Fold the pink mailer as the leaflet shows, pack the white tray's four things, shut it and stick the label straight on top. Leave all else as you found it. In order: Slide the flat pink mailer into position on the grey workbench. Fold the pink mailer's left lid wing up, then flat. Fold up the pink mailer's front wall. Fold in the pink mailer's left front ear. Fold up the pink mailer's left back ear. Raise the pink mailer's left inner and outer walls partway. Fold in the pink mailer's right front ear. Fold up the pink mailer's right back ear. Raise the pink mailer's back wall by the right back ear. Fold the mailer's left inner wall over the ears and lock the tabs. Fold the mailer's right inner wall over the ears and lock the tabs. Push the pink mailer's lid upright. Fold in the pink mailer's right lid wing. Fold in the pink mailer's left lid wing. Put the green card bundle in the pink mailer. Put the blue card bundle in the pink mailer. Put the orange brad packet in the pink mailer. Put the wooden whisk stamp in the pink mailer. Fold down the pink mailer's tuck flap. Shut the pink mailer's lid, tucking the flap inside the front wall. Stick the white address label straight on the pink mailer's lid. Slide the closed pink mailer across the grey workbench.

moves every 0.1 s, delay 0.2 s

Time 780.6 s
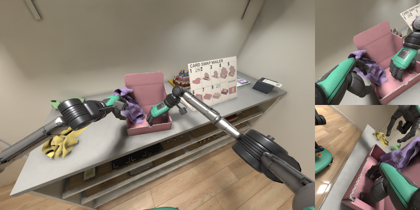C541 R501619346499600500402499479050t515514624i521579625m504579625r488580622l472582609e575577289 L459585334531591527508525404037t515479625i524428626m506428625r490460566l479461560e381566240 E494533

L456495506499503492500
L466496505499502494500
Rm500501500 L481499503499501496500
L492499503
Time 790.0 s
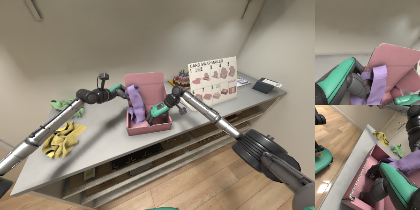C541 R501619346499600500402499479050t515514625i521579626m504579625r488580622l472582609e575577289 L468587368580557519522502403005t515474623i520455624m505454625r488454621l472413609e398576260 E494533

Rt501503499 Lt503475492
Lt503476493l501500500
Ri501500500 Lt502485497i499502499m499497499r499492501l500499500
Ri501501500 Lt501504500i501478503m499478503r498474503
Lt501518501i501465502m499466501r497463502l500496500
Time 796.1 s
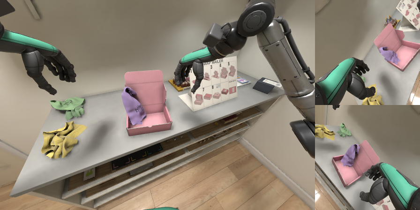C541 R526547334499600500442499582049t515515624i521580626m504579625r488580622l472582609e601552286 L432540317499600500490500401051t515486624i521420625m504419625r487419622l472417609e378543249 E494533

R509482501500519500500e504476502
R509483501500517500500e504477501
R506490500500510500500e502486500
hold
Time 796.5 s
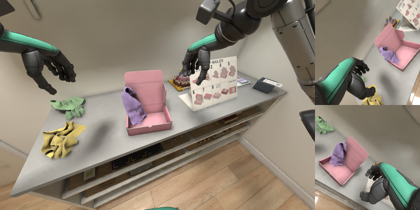C541 R530540335499600500466500594049t515515624i521580626m504579625r488580622l472582609e602544287 L432540317499600500490500401051t515486624i521420625m504419625r487419622l472417609e378543249 E494533

R500500500
hold
hold
hold
L500499499
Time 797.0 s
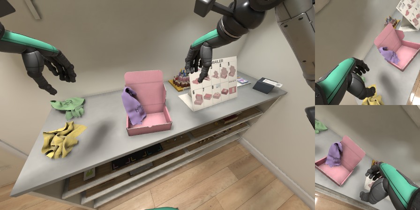C541 R531539335500600500469500595049t515515624i521580626m504579625r488580622l472582609e602542287 L432540317499600500490500401051t515486624i521420625m504419625r487419622l472417609e378543249 E494533

L500498498
hold
hold
hold
hold
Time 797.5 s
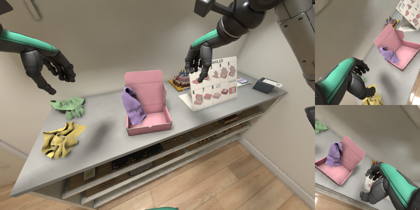C541 R531539335500600500469499595049t515515624i521580626m504579625r488580622l472582609e602542287 L432539317499600500490500401051t515486624i521420625m504419625r487419622l472417609e378543249 E494533

Re491511506
Re483520510
Re479524511
Re477523510
Re481517508
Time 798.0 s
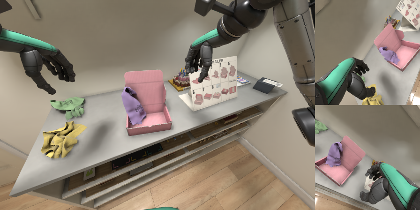C541 R531539335499600500469499595049t515515624i521580626m504579625r488580622l472582609e597549290 L432539317499600500490500401051t515486624i521420625m504419625r487419622l472417609e378543249 E494533

hold
hold
hold
hold
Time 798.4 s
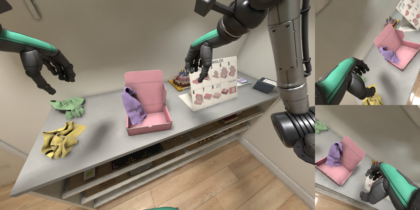C541 R531539335499600500469500595049t515515624i521580626m504579625r488580622l472582609e592553292 L432539317499600500490500401051t515486624i521420625m504419625r487419622l472417609e378543249 E494533

B501496501
B503491502
B505484502
B507479503
B509473504
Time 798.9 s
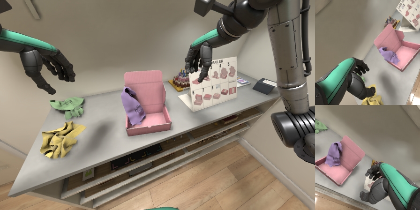C541 R531539335500600500469500595049t515515624i521580626m504579625r488580622l472582609e593553293 L432539317500600500490500401051t515486624i521420625m504419625r487419622l472417609e379543249 E494533

B511467505
B513461506
B515457508
B517452508
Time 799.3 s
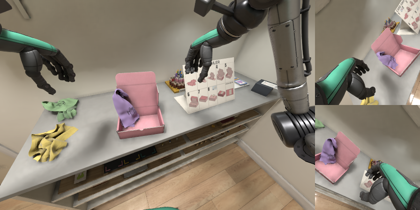C541 R531539335500600500469500595049t515515624i521580626m504579625r488580622l472582609e593553293 L432539317500600500490500401051t515486624i521420625m504419625r487419622l472417609e379543249 E494533

B518447508
B519443509
B521440510
B522437510
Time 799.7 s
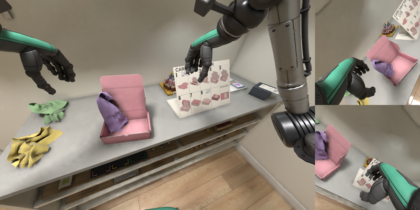C541 R531539335500600500469500595049t515515624i521580626m504579625r488580622l472582609e592553292 L432539317500600500490500401051t515486624i521420625m504419625r487419622l472417609e378543249 E494533

B523434511
B524431511
B525429511
B524428511
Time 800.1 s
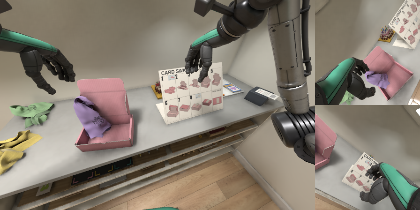C541 R531539335500600500469500595049t515515624i521580626m504579625r488580622l472582609e592553292 L432539317500600500490500401051t515486624i521420625m504419625r487419622l472417609e379543249 E494533

B525427512
B525427512
B525428512
L500500500 B525428512
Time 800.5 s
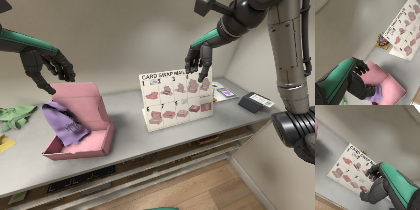C541 R531539335500600500469499595049t515515624i521580626m504579625r488580622l472582609e592553292 L432539317499600500490500401051t515486624i521420625m504419625r487419622l472417609e378543249 E494533

B525429511
B524431511
B523434511
B522436511
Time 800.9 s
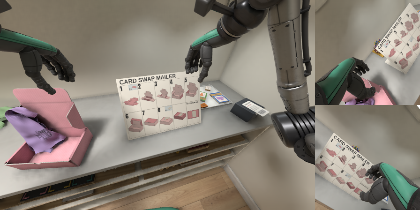C541 R531539335499600500469500595049t515515624i521580626m504579625r488580622l472582609e592553292 L432539317499600500490500401051t515486624i521420625m504419625r487419622l472417609e378543249 E494533

B521439510
B519442509
B518447508
B517451508
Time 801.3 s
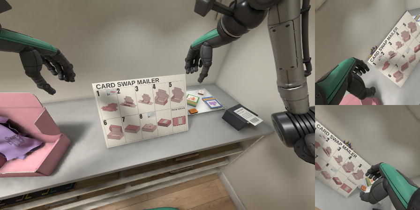C541 R531539335499600500469500595049t515515624i521580626m504579625r488580622l472582609e592553292 L432539317499600500490500401051t515486624i521420625m504419625r487419622l472417609e378543249 E494533

B515456507
B513461506
B511467505
B510472505
